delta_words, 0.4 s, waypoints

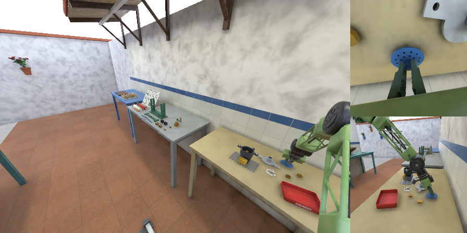R 878 722 668, 27 90 33, -77 0 64, 13. Base. Camera 740, 0 43 90, 100 0 0

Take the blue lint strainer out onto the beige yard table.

R right 1 down 9 tipaway 0 close 3
